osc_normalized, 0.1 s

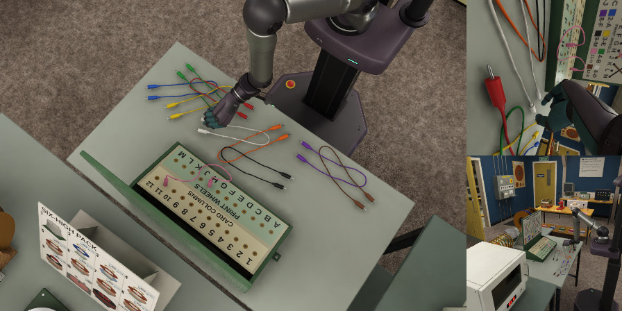R 498 -209 854, 32 -70 -64, 91 42 0, 11, tips 15 28 124, 15 65 126, 7 44 74, -10 40 66, -21 39 60. Base. Camera 908 222 2192, -25 -20 -95, -61 80 -1

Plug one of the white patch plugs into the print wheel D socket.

[-0.001, 0.001, -0.003, 0.000, 0.000, 0.000, 0.78, 0.000, 0.000, 0.000, 0.000, 0.000, 0.000, 0.000, 0.000, 0.000, 0.000, 0.000, 0.000, 0.000, 0.000, 0.000, 0.000, 0.000, 0.000]
